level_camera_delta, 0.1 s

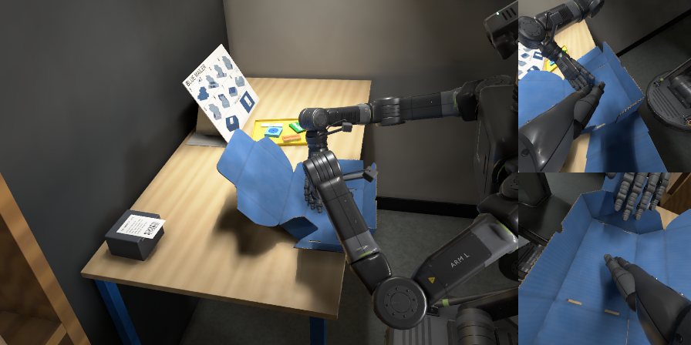R 161 815 1082, 38 90 22, -34 36 -87, 30, tips 55 104 74, 26 143 97, 5 154 102, -18 146 96, -40 123 85. L 132 739 823, 6 98 -19, -14 -18 -97, 28, tips 55 -104 74, 27 -144 96, 4 -149 107, -18 -145 98, -40 -123 85. Base. Camera 1649, -5 57 82, 100 9 0

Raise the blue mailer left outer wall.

R507513503508498493485t501499500i500500500m499480517r500499502l500500500 L499533516484501497501t500500500i500501500m500496495r500500500l500500500 B500500500
